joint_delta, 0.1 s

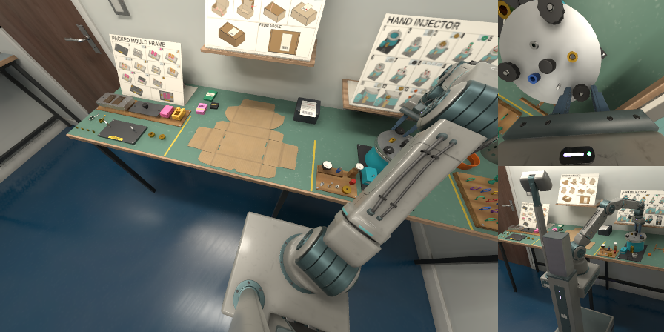R joints 30 45 2 62 -1 72 -168, 622 -309 135, 0 0 -100, 64 77 0, 37. Torso joints 464. Base. Camera -9 168 635, 51 14 -85, 26 -97 0

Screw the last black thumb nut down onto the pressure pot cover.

R501500501501500499498500 B500500500
